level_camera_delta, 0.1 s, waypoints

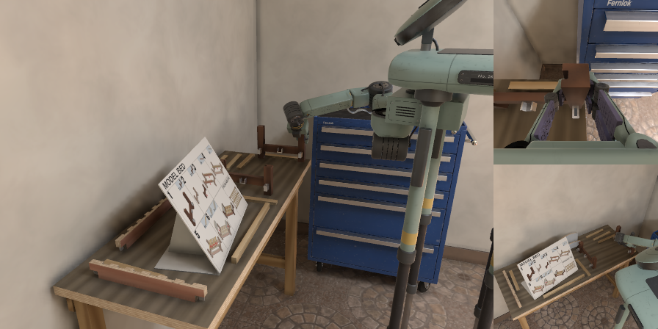R 245 527 1701, 27 66 70, 94 -1 -35, 30. Base. Camera 660, -1 36 93, 100 2 0

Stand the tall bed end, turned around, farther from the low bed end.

R499504500500499501471 B500500500
